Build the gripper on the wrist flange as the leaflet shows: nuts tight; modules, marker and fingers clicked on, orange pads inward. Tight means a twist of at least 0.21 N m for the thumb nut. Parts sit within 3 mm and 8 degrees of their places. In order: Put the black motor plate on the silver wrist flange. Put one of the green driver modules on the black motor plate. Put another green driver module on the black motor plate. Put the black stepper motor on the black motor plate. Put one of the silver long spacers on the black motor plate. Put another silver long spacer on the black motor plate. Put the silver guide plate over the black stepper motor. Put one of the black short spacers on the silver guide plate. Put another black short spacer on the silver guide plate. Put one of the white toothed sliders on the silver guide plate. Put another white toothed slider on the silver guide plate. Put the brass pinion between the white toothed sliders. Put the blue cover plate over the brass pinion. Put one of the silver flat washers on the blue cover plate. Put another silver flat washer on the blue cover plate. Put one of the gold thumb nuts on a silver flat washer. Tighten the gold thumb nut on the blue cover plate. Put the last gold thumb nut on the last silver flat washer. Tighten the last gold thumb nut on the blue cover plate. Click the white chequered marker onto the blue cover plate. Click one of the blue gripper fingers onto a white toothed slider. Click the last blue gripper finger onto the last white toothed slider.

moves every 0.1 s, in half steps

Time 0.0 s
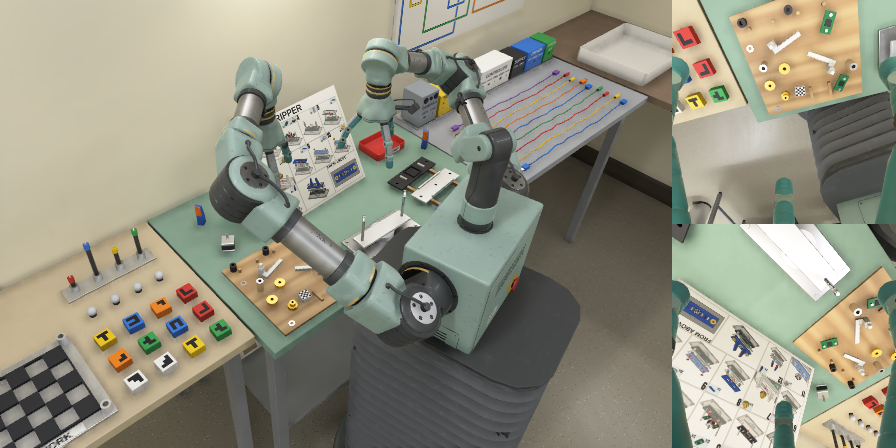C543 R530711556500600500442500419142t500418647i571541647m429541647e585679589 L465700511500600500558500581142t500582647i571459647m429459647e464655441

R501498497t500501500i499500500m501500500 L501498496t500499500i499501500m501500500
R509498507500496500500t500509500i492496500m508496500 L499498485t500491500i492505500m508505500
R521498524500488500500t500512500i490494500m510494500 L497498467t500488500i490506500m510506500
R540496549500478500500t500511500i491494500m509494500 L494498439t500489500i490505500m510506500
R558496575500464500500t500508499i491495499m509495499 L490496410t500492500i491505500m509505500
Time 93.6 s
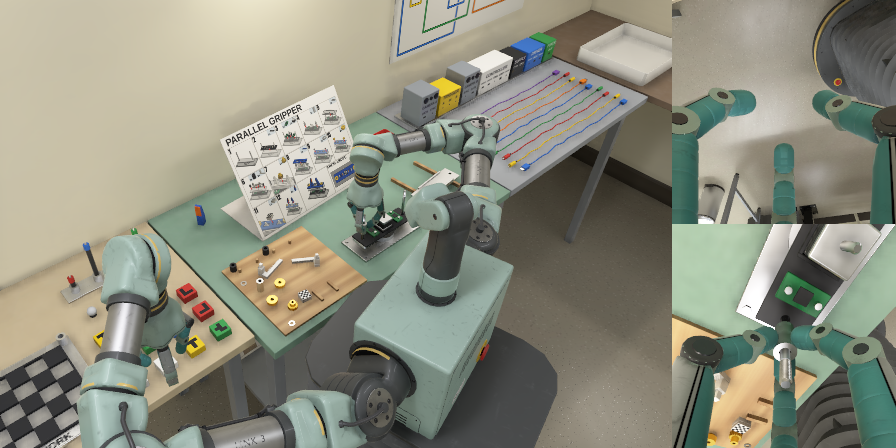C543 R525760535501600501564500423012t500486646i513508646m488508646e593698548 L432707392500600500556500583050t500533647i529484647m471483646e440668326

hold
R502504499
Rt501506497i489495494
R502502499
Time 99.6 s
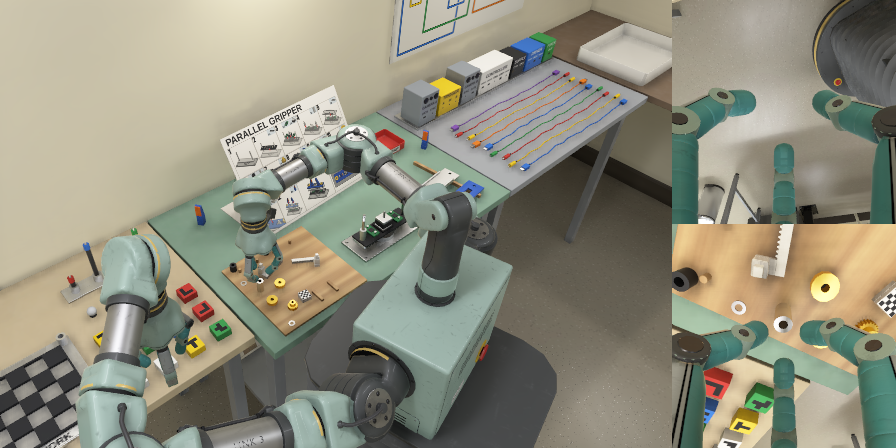C543 R459762495501600500564500423029t500477646i520511646m481511646e518697533 L432707392500600500556500583050t500533647i529484647m471483646e440668325

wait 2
R503512501
R503528501
R505542502
R505548502501500502500
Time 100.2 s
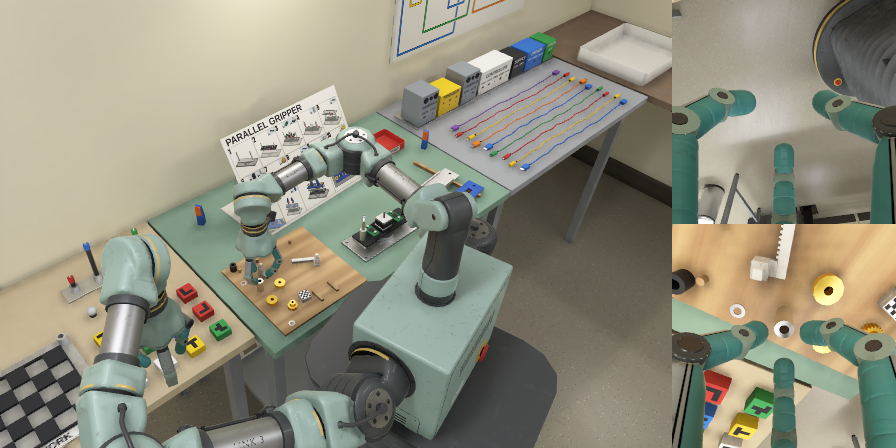C543 R459765495500600500564500423029t500477646i520511646m481511646e518699533 L432707392500600500556500583050t500533647i529484647m471483646e440668325

R504544501
R504538501
hold
R502512499
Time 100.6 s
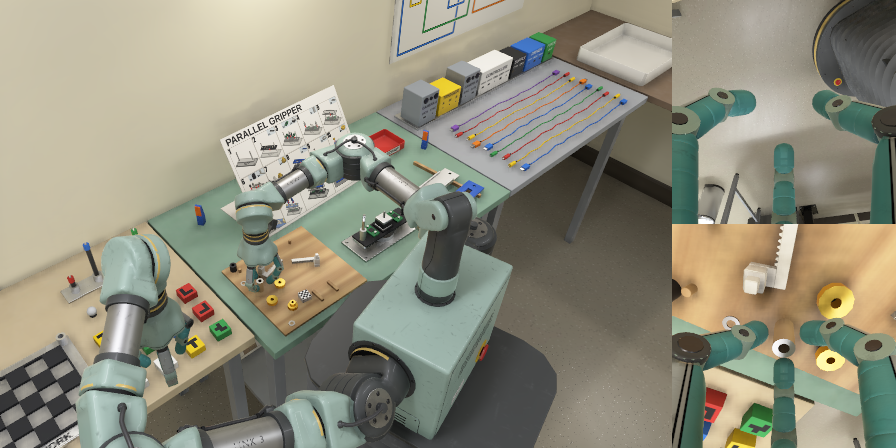C543 R459771495500600500564500423029t500477646i520511646m481511646e518703533 L432707392500600500556500583050t500533647i529484647m471483646e440668325

hold
R502500499
hold
hold
Rt500505500i496498500m504498500
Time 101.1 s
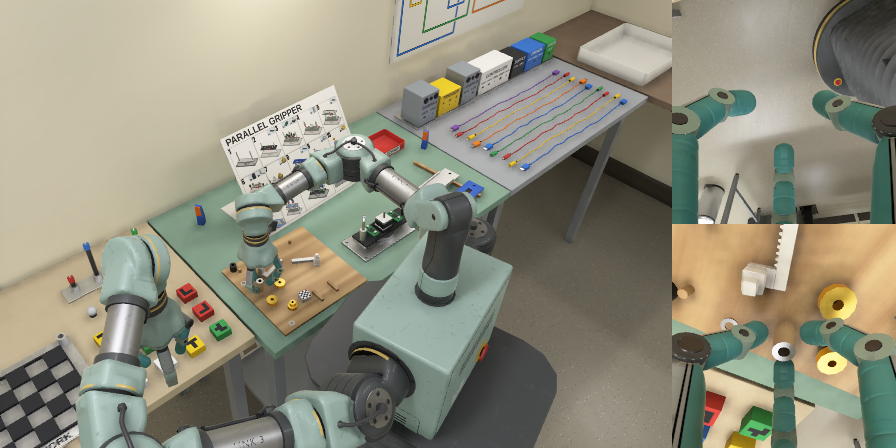C543 R459772495500600500564501423029t500478646i520511646m481511646e518704533 L432707392500600500556500583050t500533647i529484647m471483646e440668325

hold
Rt500505500i496498500m504498500
Rt500505500i496497500m504498500
Rt500505500i496497500m504498500
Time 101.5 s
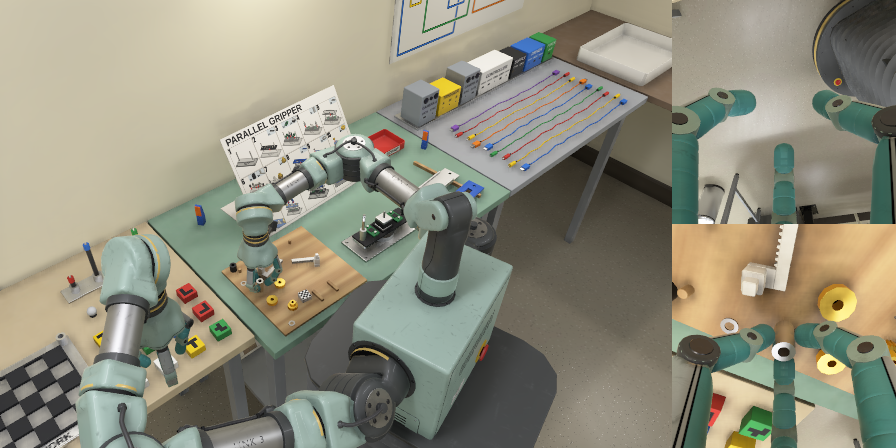C543 R459772495500600500564500423018t500484647i515509647m485509647e518704533 L432707392500600500556500583050t500533647i529484647m471483646e440668325

Rt500505500i496497500m504497500
Rt500503500i498499500m504497500
Rt500502498i496498498m503498498
Rt500506497i492496496m507496496
Rt500508496i490494494m509495494
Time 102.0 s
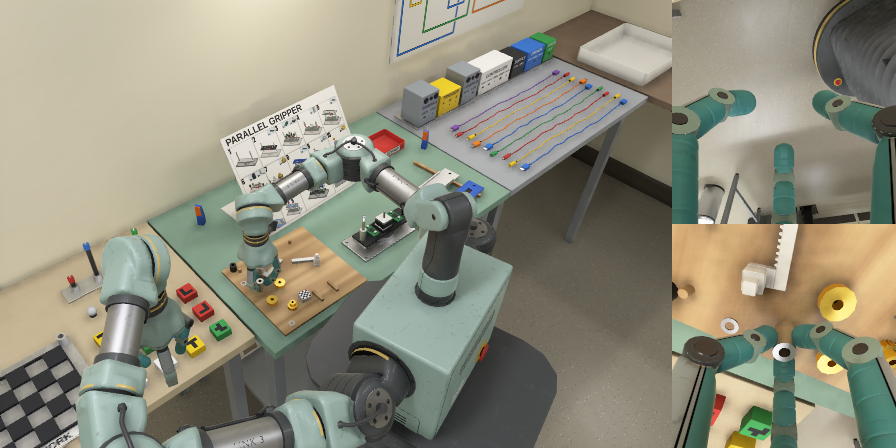C543 R459772495500600500564501423014t500486646i513508647m487508647e518704533 L432707392500600500556500583050t500533647i529484647m471483646e440668325

hold
Rt500507497
hold
Rm509495495
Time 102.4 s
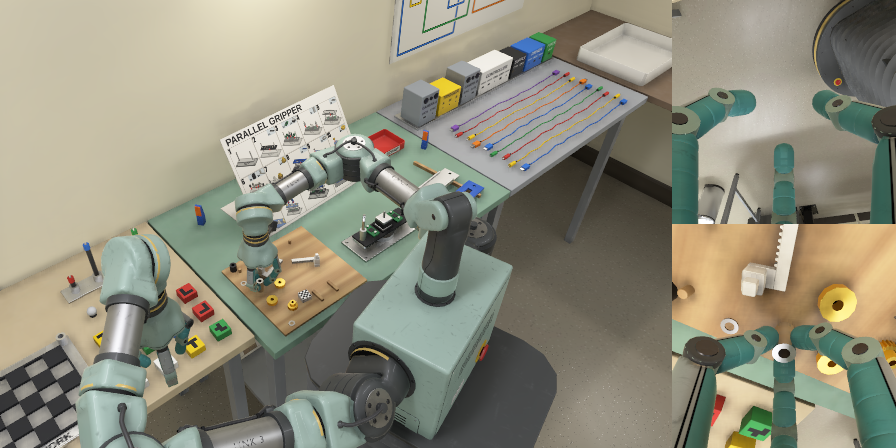C543 R459772495500600500564500423013t500486646i513507646m487508646e518704533 L432707392500600500556500583050t500533647i529484647m471483646e440668325

hold
hold
R503474501t500508496m510494495
R505450502i491494495
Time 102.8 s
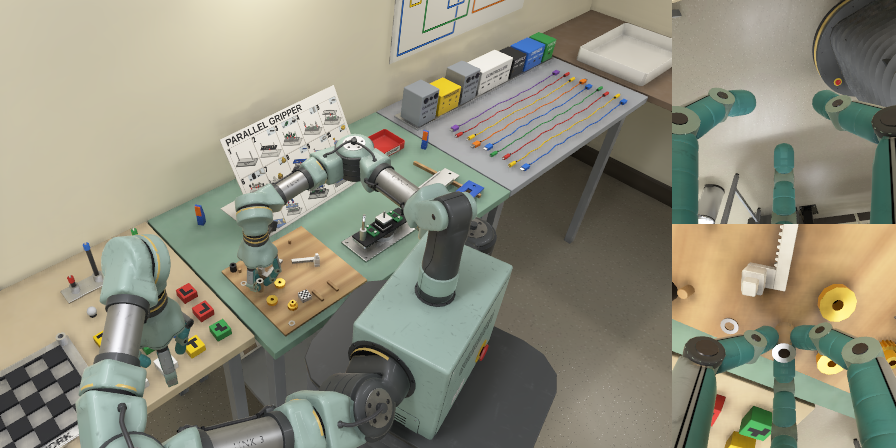C543 R459772495500600500564500423013t500486646i513507646m487508646e518704533 L432707392500600500556500583050t500533647i529484647m471483646e440668325

R516412509i490494495
R534388520
R565376541
R598380563
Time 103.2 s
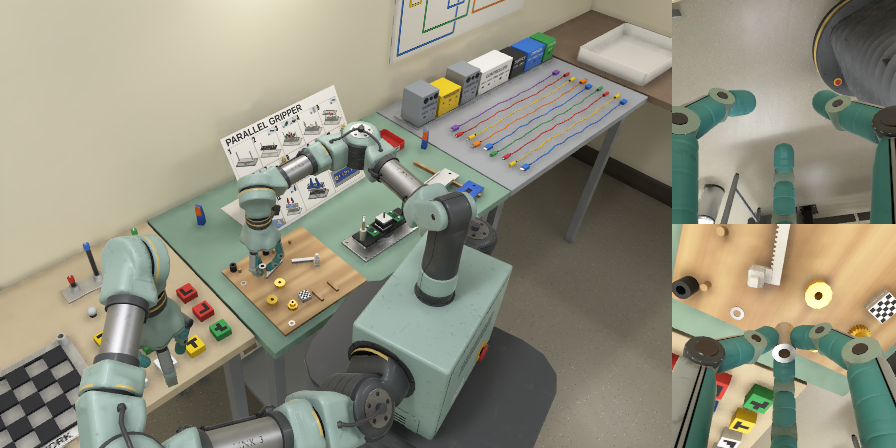C543 R462758497499600501564501423012t500487646i513507646m487508646e522695535 L431707392500600500556500583050t500533647i529484647m471483646e440668325

R629400585
R648422597500498500500
R661444603
R666462607
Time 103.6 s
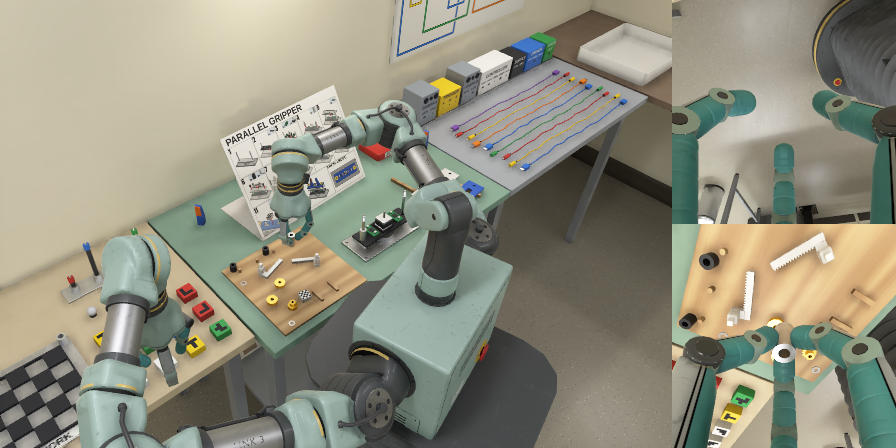C543 R479745509499600501564501423012t500487646i513507646m487508646e544687545 L432707392500600500556500583050t500533647i529484647m471483646e440668325

R669476609499498498500
R669486609
R669492609
R669496609
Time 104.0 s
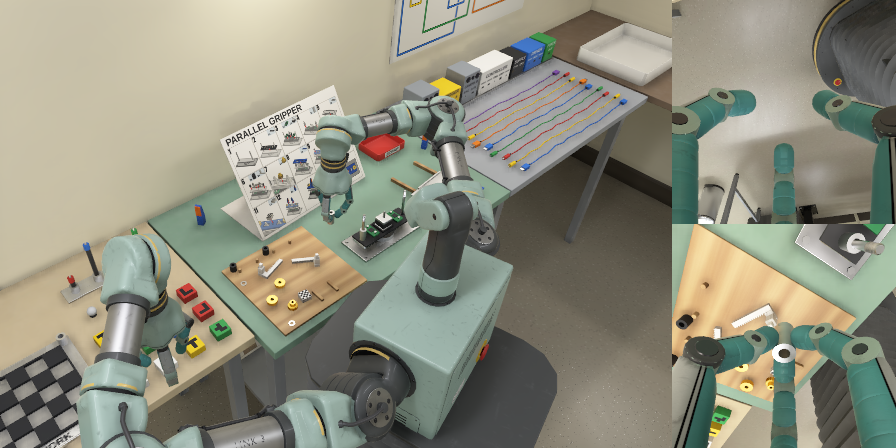C543 R506742528499600500565501424012t500487646i512507646m487508646e574687549 L432707392500600500556500583050t500533647i529484647m471483646e440668325

R669498609500498500500
R668498607
R662500602
R654498597
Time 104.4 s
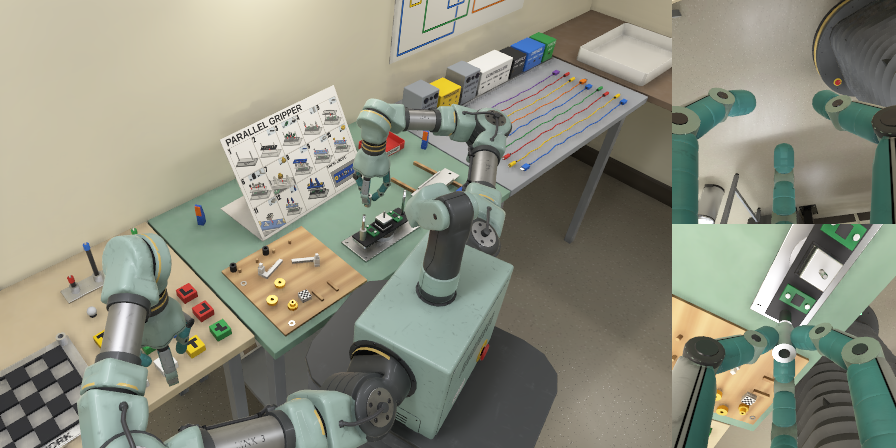C543 R531741544498600500566501425012t500487646i512507646m487508646e601694546 L432707392500600500556500583050t500533647i529484647m471483646e440668325

R636500586
R617498576
R592498559
R571498545
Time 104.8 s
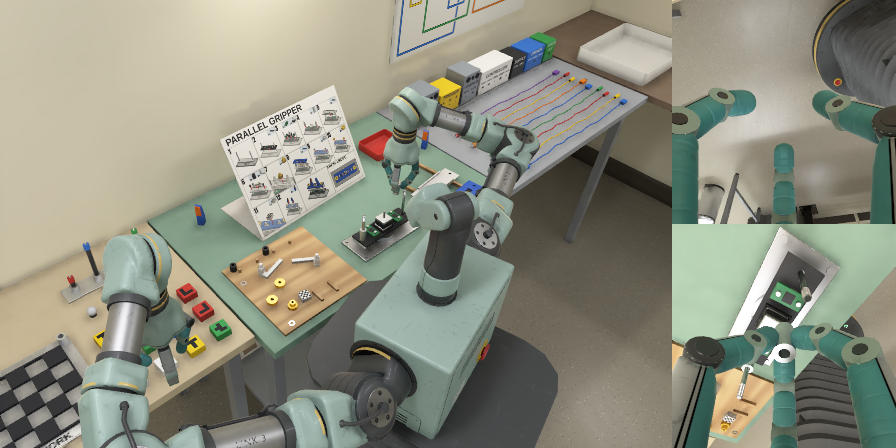C543 R549742557498600499566501425012t500487646i512507646m487508646e616702540 L432707393500600500556500583050t500533647i529484647m471483646e440668326

R545496527
hold
R510496505
hold
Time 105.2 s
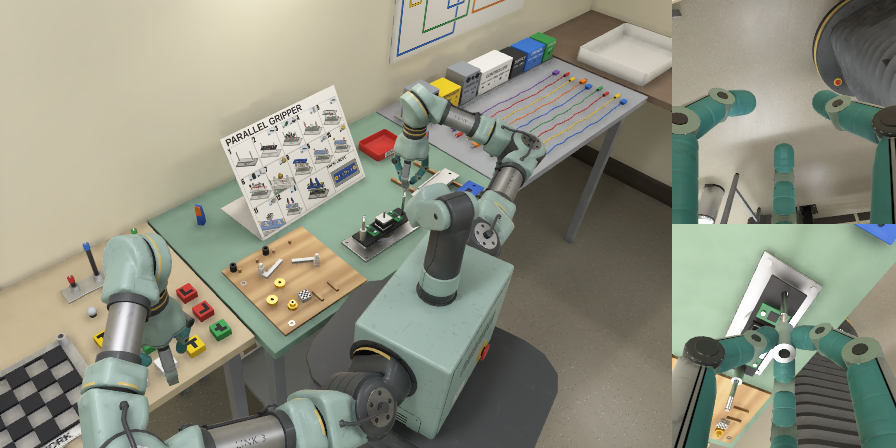C543 R555742561499600500566501425012t500487646i512507646m487508646e619704538 L432707393500600500556500583050t500533647i529484647m471483646e440668326

hold
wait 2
R499500498501498497500
R497504497
R497508497i491493495
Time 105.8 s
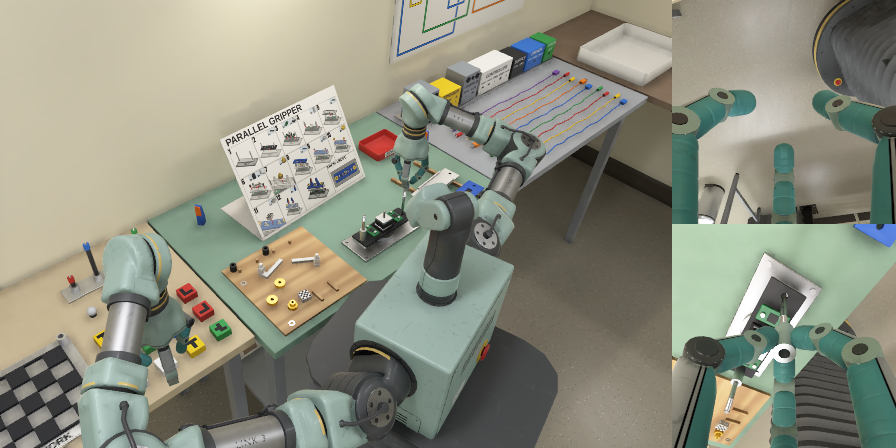C543 R555742561500600500566500425012t500487646i512507646m487508646e619703539 L432707393500600500556500583050t500533647i529484647m471483646e440668326

R499510496501500497500
R501512497
R501514497
R501514497
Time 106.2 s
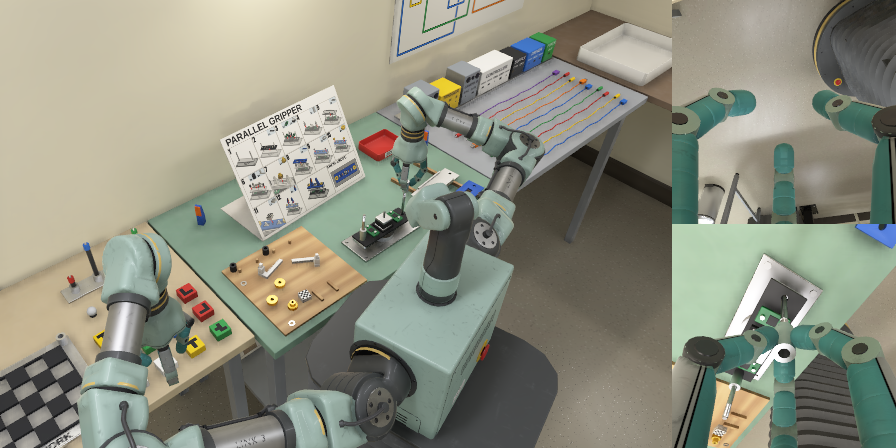C543 R554744561501600501566500425012t500486646i513507646m488508646e618704539 L432707393500600500556500583050t500533647i529484647m471483646e440668326

R501514497
R501514497
R501514497
R501514497
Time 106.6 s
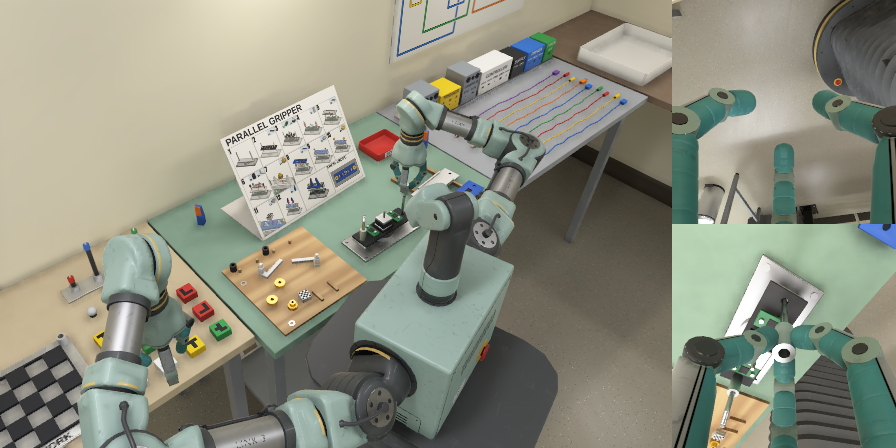C543 R554746561501600501566500425012t500486646i513507646m488508646e619704538 L432707393500600500556500583050t500533647i529484647m471483646e440668326

R501514497
R502514499
R501510497m509493495
hold
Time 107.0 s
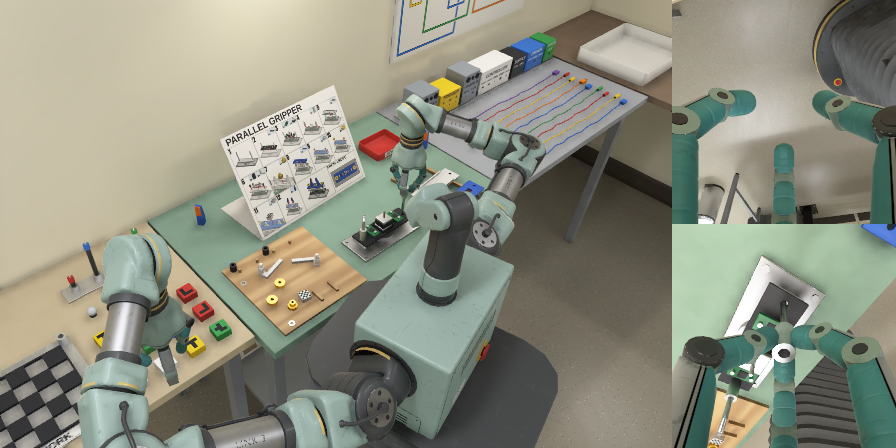C543 R555749561501600501566500425012t500486646i513507646m488508646e619705538 L432707393500600500556500583050t500533647i529484647m471483646e440668326

hold
hold
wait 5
R501518497
R501542497
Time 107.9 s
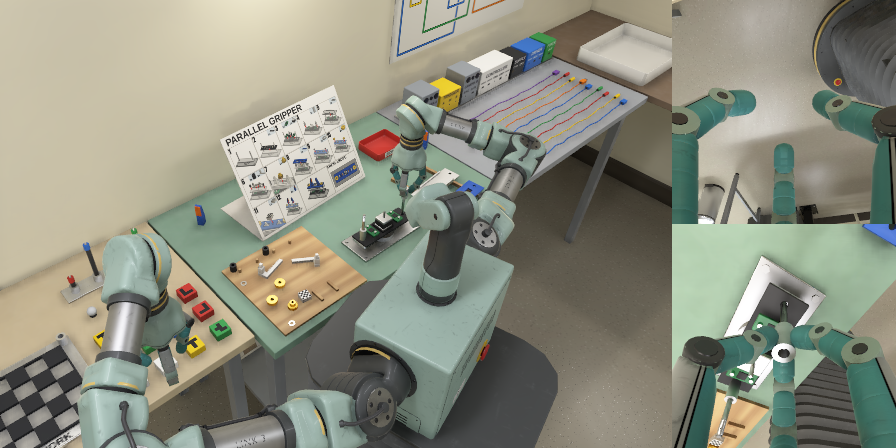C543 R554750561501600501566500425012t500486646i513507646m487507646e619705538 L432707393500600500556500583050t500533647i529484647m471483646e440668326

R503566497
R503576497
R501568497
R501556497
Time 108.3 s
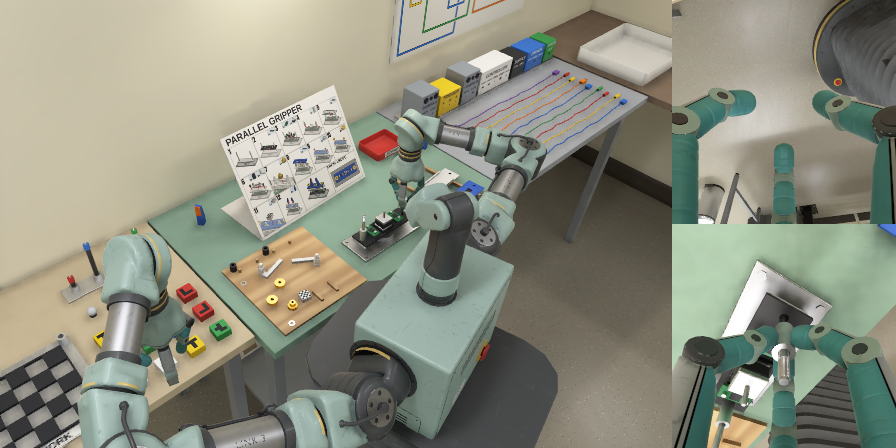C543 R555760561501600500566500425012t500486646i513507646m487507646e620706537 L432707393500600500556500583050t500533647i529484647m471483646e440668326

R501534497
hold
hold
hold
